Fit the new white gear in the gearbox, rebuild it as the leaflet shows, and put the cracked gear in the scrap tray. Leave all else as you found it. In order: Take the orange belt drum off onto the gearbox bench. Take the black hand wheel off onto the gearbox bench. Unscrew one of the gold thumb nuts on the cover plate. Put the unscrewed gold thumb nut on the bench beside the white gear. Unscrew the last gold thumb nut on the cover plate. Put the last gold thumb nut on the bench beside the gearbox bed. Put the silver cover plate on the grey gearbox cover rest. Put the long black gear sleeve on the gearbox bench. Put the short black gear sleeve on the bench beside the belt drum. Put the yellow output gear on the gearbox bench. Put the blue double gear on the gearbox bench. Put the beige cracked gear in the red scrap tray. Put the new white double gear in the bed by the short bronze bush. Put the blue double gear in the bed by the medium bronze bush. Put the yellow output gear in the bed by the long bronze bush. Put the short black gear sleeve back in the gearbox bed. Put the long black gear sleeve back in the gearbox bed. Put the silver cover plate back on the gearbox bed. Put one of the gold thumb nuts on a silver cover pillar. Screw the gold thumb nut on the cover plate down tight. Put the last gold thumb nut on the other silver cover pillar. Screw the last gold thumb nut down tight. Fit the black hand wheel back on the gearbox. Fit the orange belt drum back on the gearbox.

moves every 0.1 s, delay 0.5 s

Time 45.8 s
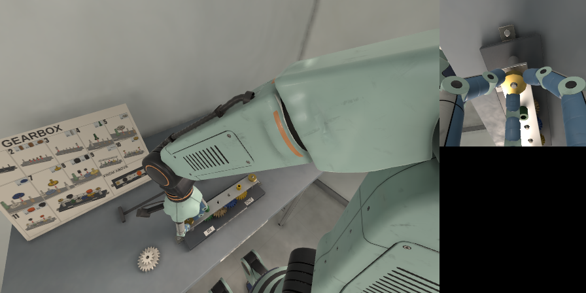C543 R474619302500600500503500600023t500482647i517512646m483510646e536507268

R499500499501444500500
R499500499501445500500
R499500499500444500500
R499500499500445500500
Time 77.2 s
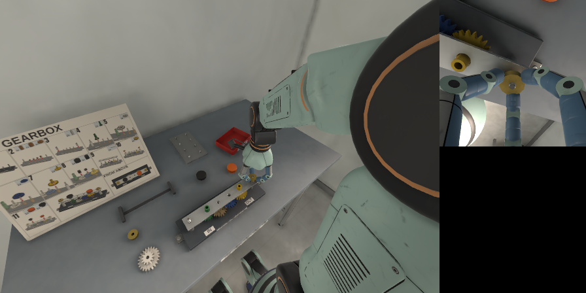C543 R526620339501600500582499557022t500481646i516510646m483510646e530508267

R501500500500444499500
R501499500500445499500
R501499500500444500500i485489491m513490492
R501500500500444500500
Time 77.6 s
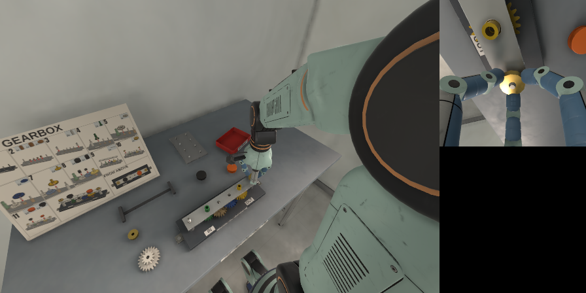C543 R526620339500600500514500599022t500481646i517510646m484511646e530508267

R501499500500445499500
R501499500500445499500
R501500501500444500500
R501499501500444500500
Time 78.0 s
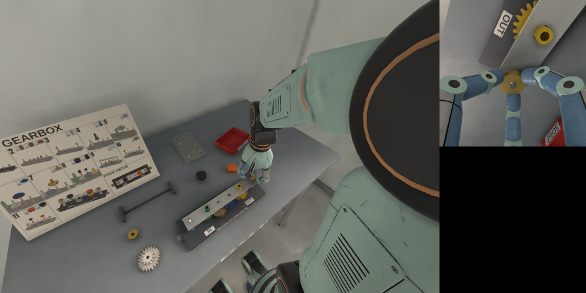C543 R526620339500600500435500576022t500481646i517510646m484511646e530508267

R501499501500445500500
R501499501500445500500
R500499501500444499500t500510496i489491494m511492495
R500499501500444499500t500503498i496497498m504497498
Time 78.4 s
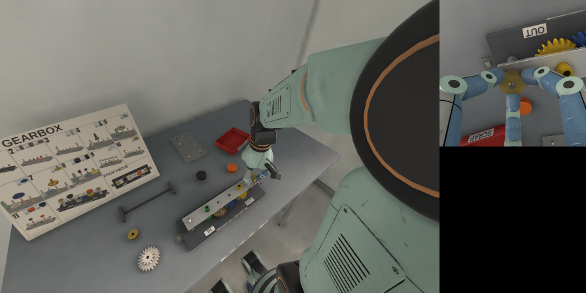C543 R526620339500600500400500503022t500481646i516510646m483510646e530508267

R500499501500448500500t500499500i501500500m499501500
R500500500500467500500t500497500i503501500m497502500
R500500500t500495500i504502500m496502500
Rt500494500i506502500m495503500
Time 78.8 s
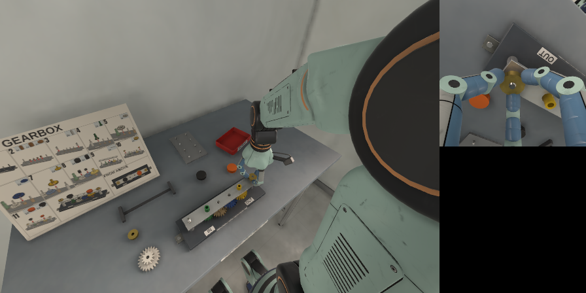C543 R526620339500600500430500429022t500481646i516510646m483510646e530508267

Ri504502500m497501500
R500500500500504500500
R500500500500523501500
R500500500501544501500
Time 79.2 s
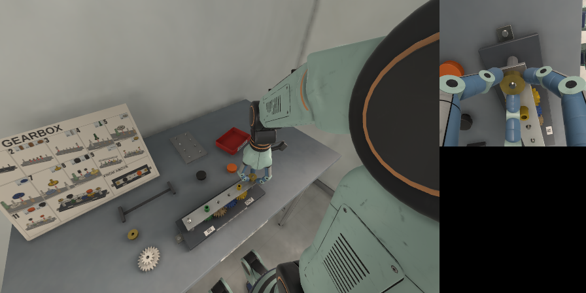C543 R526620339501600500483500401028t500478646i519512647m481512646e530508267

R500500500500553500500
R500500500500556500500
R500500500500556500500
R500500500500555500500
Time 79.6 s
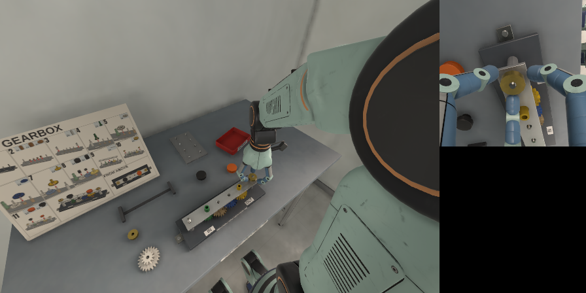C543 R526620339501600500476500403037t500473646i523514647m477513646e530508267

R500500500500556500500
R500500500500556500500
R500500500500555500500
R500500500500556501500
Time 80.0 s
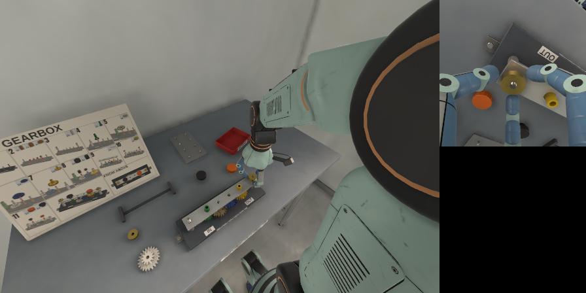C543 R526620339500600500414500448037t500473646i523514647m477513646e530508267

R500500500500556501500
R500500500500556500500
R500500500500555500500
R500500500500555500500
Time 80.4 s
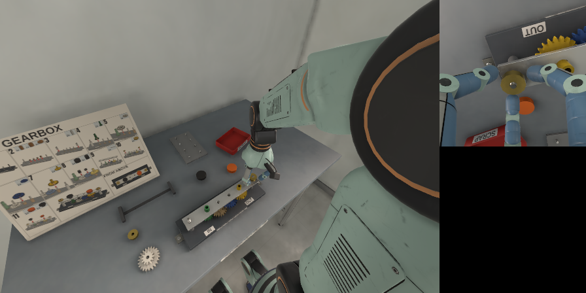C543 R526620339501600500404501529037t500473646i523514647m477513646e530508267

R500500500500555500500
R500500500501556500500
R500500500501556500500
R500500500500555501500
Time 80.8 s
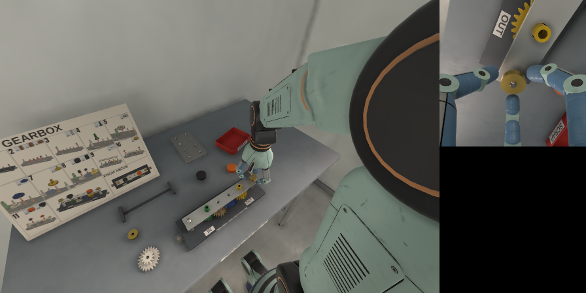C543 R526620339501600500457500590037t500473646i523514647m477513646e530508267

R500500500500556501500
R500500500500555500500
R500500500500555500500
R500500500500555500500
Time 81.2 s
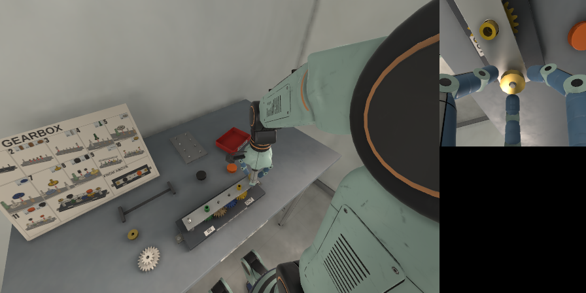C543 R526620339501600500538500592037t500473646i523514647m477513646e530508267

R500500500500556500500
R500500500501556500500
R500500500501555500500
R500500500500555500500t500505500i496497500m504498500
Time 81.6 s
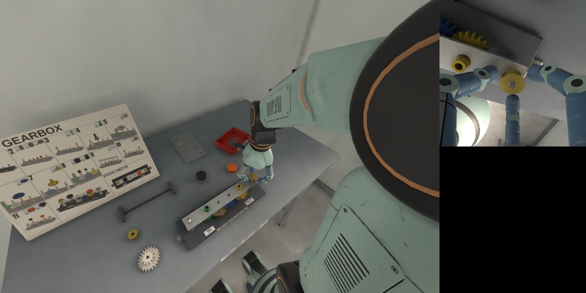C543 R526620339500600500594500534037t500473646i523514647m477513646e530508267

R500500500500556500500
R500500500500552500500t500505500i496497500m504498500
R500500500500533500500t500505500i496497500m504498500
R500500500500512500500t500505500i496498500m501499500
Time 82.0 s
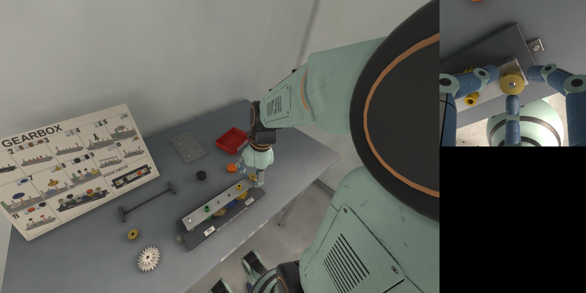C543 R526620339500600500588500453037t500473646i523514647m477513646e530508267

Rt500499500i495498500m499500500
Rt500503499i497499499m503497499
R500500500500496500500t500507497i492496496m509494496
R500500500500477500500t500508497i493496496
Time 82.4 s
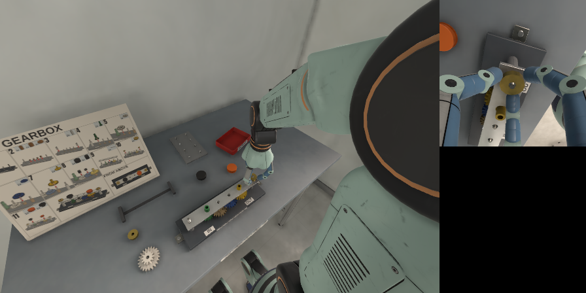C543 R526620339501600500531500405028t500478647i519511647m481512647e530508267

R500500500500456500500t500508497i492495496m510495496
R500500500500446500500t500509496i491493495m512495495
R500500500500444500500t500511496i489492494m514494494
R500500500500444500500t500512495i487491493m515493493
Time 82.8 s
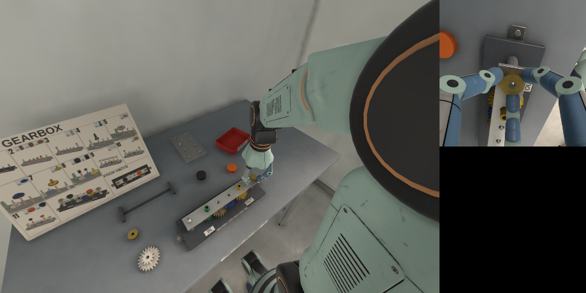C543 R526620339501600500527500404025t500479647i517510647m481511647e530508267

R500500500500444500500t500513494i486490492m516492492
R500500500500444500500t500513494i485490491m517492491
R500499500500444500500
R501499500500445499500
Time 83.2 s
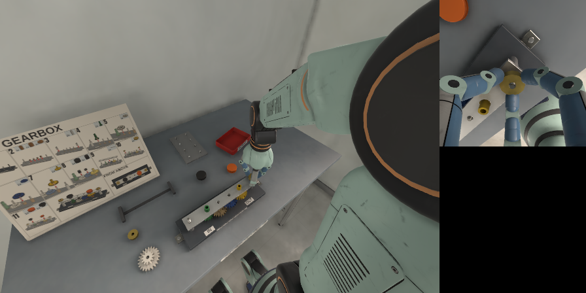C543 R526620339500600500579500439023t500480647i516510646m482510646e530508267

R501500500500444499500
R500499500500443500500
R501499500499444500500
R501500500500444500500
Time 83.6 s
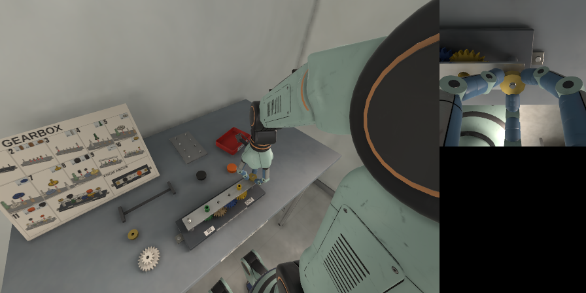C543 R526620339500600500598500518023t500481646i516510646m482510646e530508267

R500499500500445500500
R500499500500444499500
R500500500500444499500
R500499500500445500500
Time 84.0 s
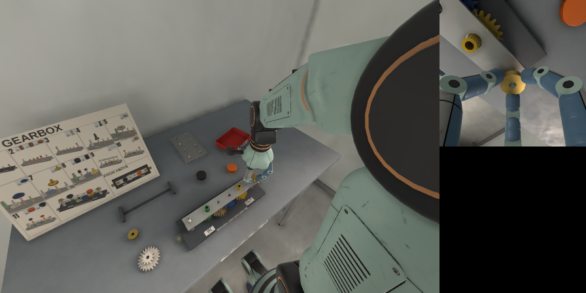C543 R526619339500600500552500585023t500481646i517509646m483510646e530508267

R501499500500445500500
R501500500500444499500
R500499500500444499500
R500499500500444500500
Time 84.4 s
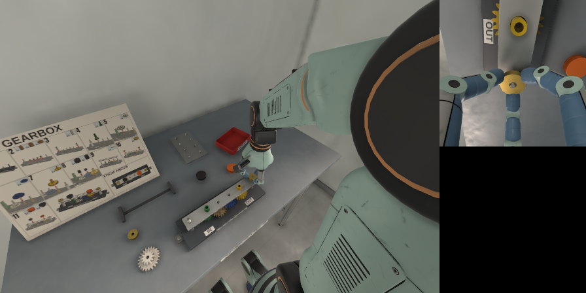C543 R526620339501600500472500596023t500481646i517509646m483510646e530508267

R500500500500445500500
R500499500500445499500
R500499500500444499500
R500499500500444500500
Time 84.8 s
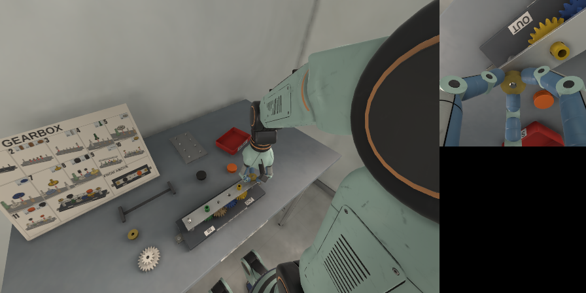C543 R526619339501600500410500544023t500481646i517510646m483511646e530508267

R500499500500444500500t500510496i488491494m512494495
R500499500500444500500t500503498i496497498m504498498
R500499500500448500500t500499500i501501500m499500500
R500500500500467500500t500497500i503502500m498501500
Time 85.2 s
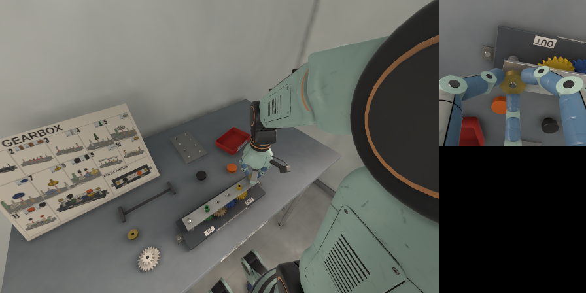C543 R526619339501600500407501463023t500481646i517510646m483511646e530508267

R500500500500488500500t500495500i504502500m496503500
Rt500494500i506502500m495503500
Ri504502500m497502500
R500500500500504500500
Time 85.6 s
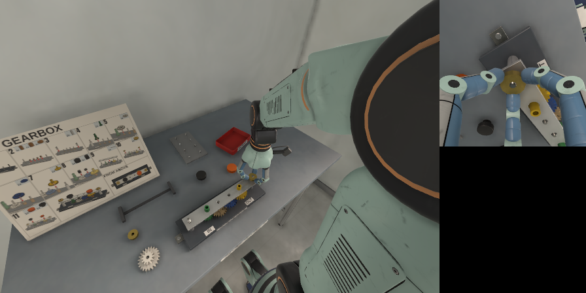C543 R526619339500600500464500407024t500480646i517510647m482511646e530508267

R500500500500523500500
R500500500500544500500
R500500500500554500500
R500500500500555500500
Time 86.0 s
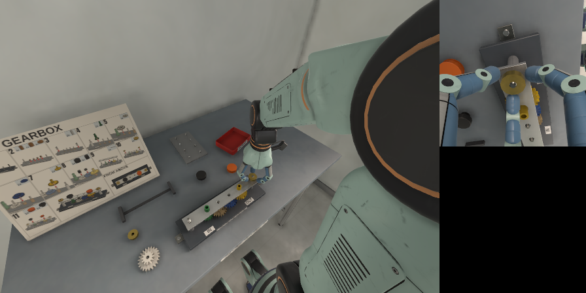C543 R526619339500600500483500401035t500474646i522513647m477513647e530508267

R500500500500556500500
R500500500500556500500
R500500500500556500500
R500500500500556500500
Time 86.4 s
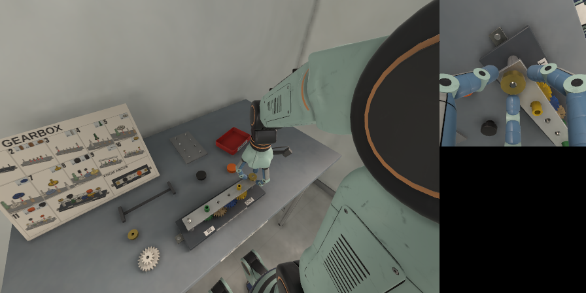C543 R526619339500600500443500418038t500473646i524514647m477514647e530508267

R500500500500556500500
R500500500500556501500
R500500500500556501500
R500500500500556500500
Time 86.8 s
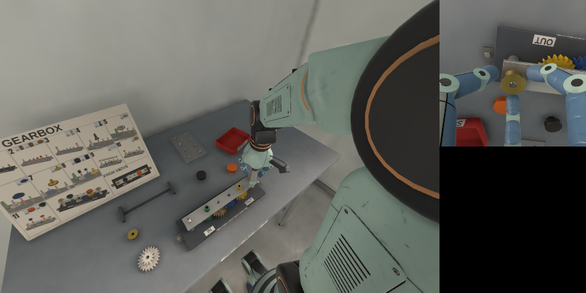C543 R526619339501600500401501487038t500473646i524514647m477514647e530508267

R500500500500556500500
R500500500500556500500
R500500500500556500500
R500500500500556500500
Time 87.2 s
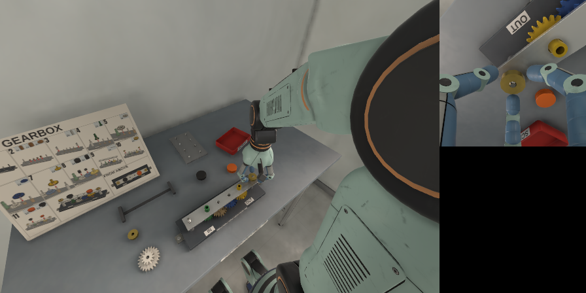C543 R526619339500600500424500565038t500473646i524514647m477514647e530508267

R500500500501556500500
R500500500501556500500
R500500499500556501500
R500500500500556501500
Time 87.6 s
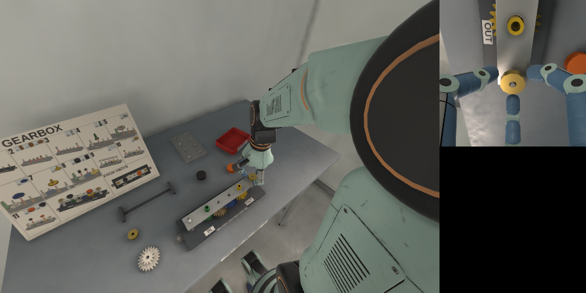C543 R526619339501600500497500600038t500473646i524514647m477514647e530508267

R500500500500555500500
R500500500500555500500
R500500500500555500500
R500500500500556500500
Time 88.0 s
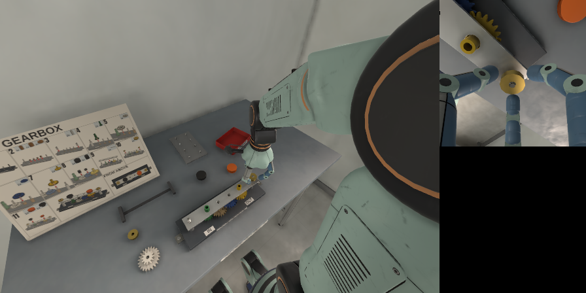C543 R526619339501600500572500569038t500473646i524514647m477514647e530508267

R500500500501556500500
R500500500501555500500t500505500i496498500m504497500
R500500500500555500500
R500500500500552500500t500505500i496497500m504497500
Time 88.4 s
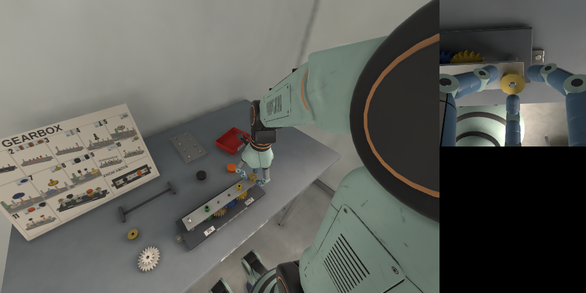C543 R526619339500600500600500493038t500473646i524514647m477514647e530508267

R500500500500533500500t500505500i496497500m504497500
R500500500500512500500t500505500i496497500m505498500
Rt500499500i495498500m502499500
Rt500503498i497498498m504498498
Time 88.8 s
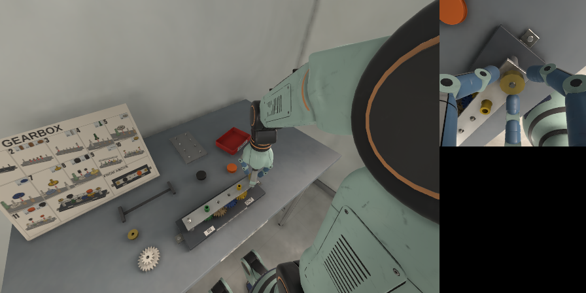C543 R526619339500600500562500421033t500476646i522513647m479513647e530508267

R500500500500496500500t500509496i491495495m510494495
R500500500500478500500t500514494i486492492m516491491
R500500500500458500500t500514494i484491492m517490491
R500500500500448500500i485491492
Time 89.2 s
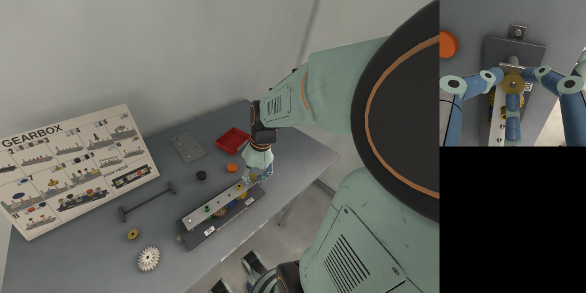C543 R526619339500600500526500403025t500479647i518510647m482511647e530508267

R500499499500446500500
R501499500500447500500
R501500500500447500500
R500500500500447499500
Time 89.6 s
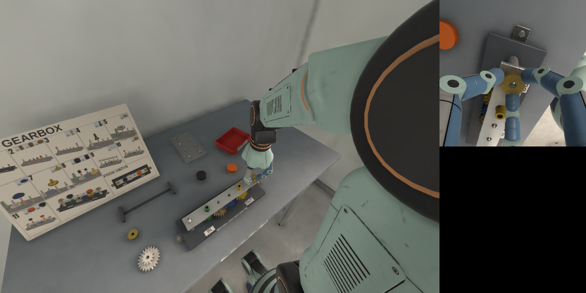C543 R526619339500600500546500411023t500480646i517510646m482510646e530508267

R501499500500447499500
R501499500500447500500
R501500500500447500500
R501500500500447500500
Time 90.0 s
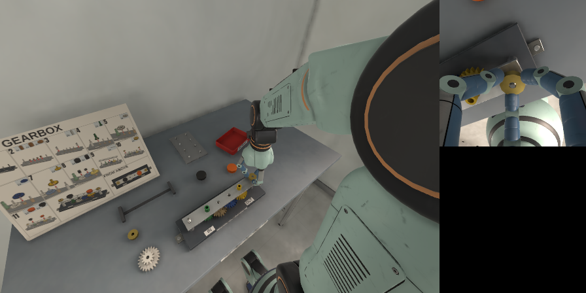C543 R526619339500600500596500472023t500480646i516509646m482509646e530508267

R501499500500446500500
R501499500500446499500i486490492m517493491
R501500500500447499500
R500500500500447500500
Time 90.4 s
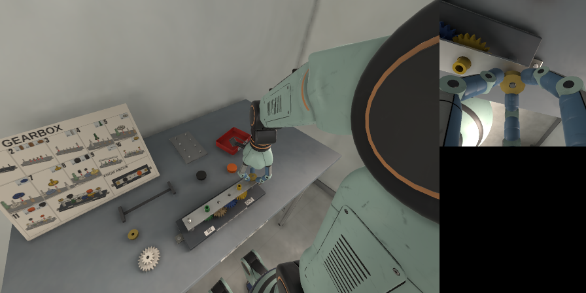C543 R526619339500600500587500549023t500480646i516509646m482509646e530507267

R500499501499447500500
R500499501500447499500
R500500500500447499500
R500500500500447500500
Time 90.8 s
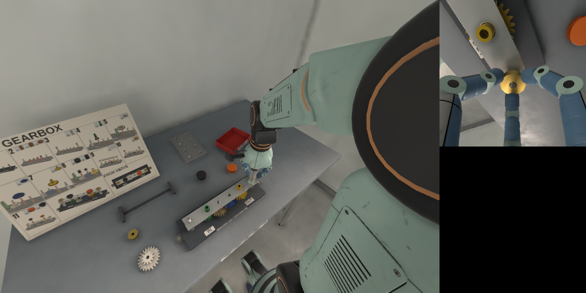C543 R526619339501600500526500597023t500480646i517509646m483509646e530507267

R500499500500447500500i484491491m515491491
R500499500500447500500
R500500500500446500500i483493491m514489492
R500500500500446499500
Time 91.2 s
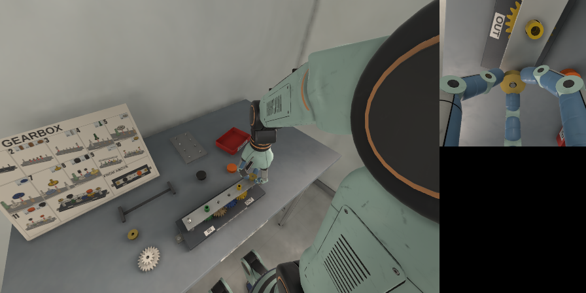C543 R526619339501600500449500586023t500480646i517509646m484510646e530508267

R500499500500447499500
R500499500500447500500
R500499500500447500500i484493492
R500499500500447500500
